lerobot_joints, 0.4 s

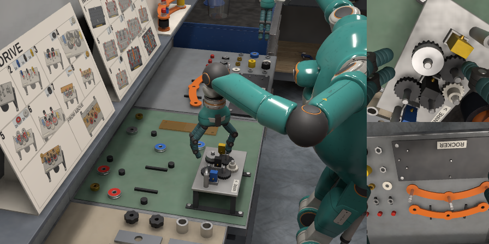R joints 81 92 -38 126 -63 105 150, 321 -295 253, 0 0 -100, -1 100 0, 126, tips 0 -75 146, 12 74 147, -12 74 147. L joints 62 88 -43 114 -84 92 -112, 401 357 120, 0 0 -100, -90 -43 0, 75, tips 0 47 145, 12 -46 147, -12 -46 147. Torso joints 473. Base. Camera 216 1522 919, 20 -83 -52, -97 -23 0
{"right_j1.pos": 81.3, "right_j2.pos": 92.2, "right_j3.pos": -37.7, "right_j4.pos": 126.1, "right_j5.pos": -63.2, "right_j6.pos": 105.4, "right_j7.pos": 149.9, "right_grip.pos": 100, "right_thumb_x.pos": 0.0, "right_thumb_y.pos": -74.9, "right_thumb_z.pos": 145.6, "right_index_x.pos": 11.5, "right_index_y.pos": 73.6, "right_index_z.pos": 146.7, "right_middle_x.pos": -11.5, "right_middle_y.pos": 73.6, "right_middle_z.pos": 146.7, "left_j1.pos": 61.6, "left_j2.pos": 88.2, "left_j3.pos": -43.0, "left_j4.pos": 114.2, "left_j5.pos": -84.1, "left_j6.pos": 92.2, "left_j7.pos": -112.0, "left_grip.pos": 60, "left_thumb_x.pos": 0.0, "left_thumb_y.pos": 46.8, "left_thumb_z.pos": 145.3, "left_index_x.pos": 11.5, "left_index_y.pos": -45.7, "left_index_z.pos": 146.8, "left_middle_x.pos": -11.5, "left_middle_y.pos": -45.6, "left_middle_z.pos": 146.7, "t1.pos": 472.7, "forward.pos": 0.0, "left.pos": 0.0, "turn_left.pos": 0.0}

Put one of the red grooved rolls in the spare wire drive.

{"right_j1.pos": 81.4, "right_j2.pos": 92.1, "right_j3.pos": -37.7, "right_j4.pos": 126.0, "right_j5.pos": -63.3, "right_j6.pos": 105.5, "right_j7.pos": 149.9, "right_grip.pos": 100, "right_thumb_x.pos": 0.0, "right_thumb_y.pos": -74.9, "right_thumb_z.pos": 145.6, "right_index_x.pos": 11.5, "right_index_y.pos": 73.6, "right_index_z.pos": 146.8, "right_middle_x.pos": -11.5, "right_middle_y.pos": 73.6, "right_middle_z.pos": 146.8, "left_j1.pos": 65.1, "left_j2.pos": 85.9, "left_j3.pos": -41.9, "left_j4.pos": 105.0, "left_j5.pos": -82.3, "left_j6.pos": 95.7, "left_j7.pos": -114.9, "left_grip.pos": 60, "left_thumb_x.pos": 0.0, "left_thumb_y.pos": 47.1, "left_thumb_z.pos": 145.3, "left_index_x.pos": 11.5, "left_index_y.pos": -45.6, "left_index_z.pos": 146.6, "left_middle_x.pos": -11.5, "left_middle_y.pos": -46.0, "left_middle_z.pos": 146.7, "t1.pos": 472.7, "forward.pos": 0.0, "left.pos": 0.0, "turn_left.pos": 0.0}
